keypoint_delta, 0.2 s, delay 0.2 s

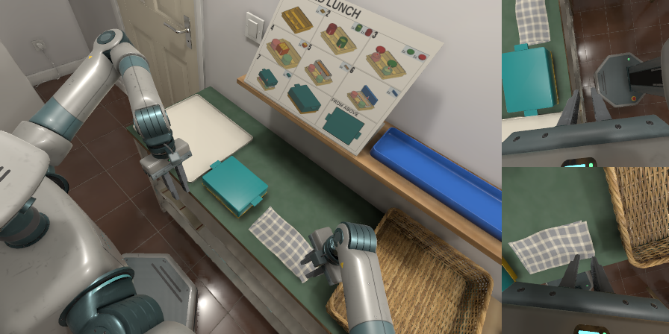R 258 753 198, -9 100 3, 30 5 -95, 28. L -144 694 402, 18 97 -17, -68 0 -73, 28. Base. Camera 825, 9 80 60, 99 -11 0

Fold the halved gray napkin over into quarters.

R515495516500502488529499503 L500500500499500501499500500 B500500500
